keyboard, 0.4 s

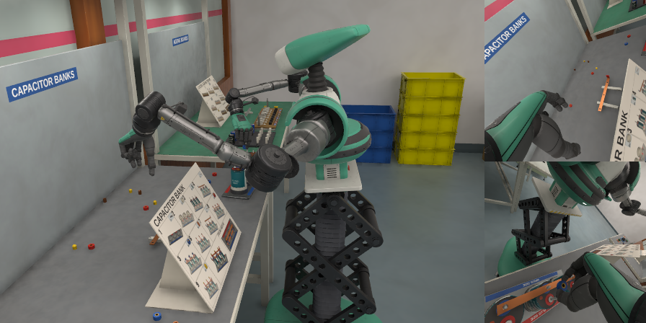R -2 595 1760, -2 100 0, 40 1 -91, 8, tips 15 30 124, 15 62 125, 7 45 62, -10 43 56, -22 42 51. L -290 439 1133, 0 100 1, 65 1 -76, 73, tips 15 -3 125, 24 -91 126, 6 -91 126, -10 -40 66, -21 -39 59. Base. Camera 784, -1 36 93, 100 3 0

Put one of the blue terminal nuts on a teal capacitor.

R> d3 f20 w1 q1 x8 L> x1
